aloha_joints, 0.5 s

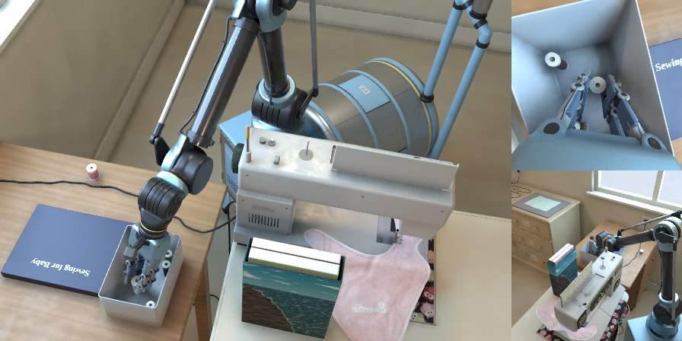R joints -27 16 128 -5 65 -168, 876 296 27, 40 12 -91, 28 -96 -1, 27. Camera 1025 984 1301, -36 -51 -78, -84 54 3
[-0.474, 0.272, 2.238, -0.086, 1.135, -2.932, 0.22]

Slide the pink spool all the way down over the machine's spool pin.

[-0.474, 0.272, 2.238, -0.085, 1.135, -2.932, 0.35]
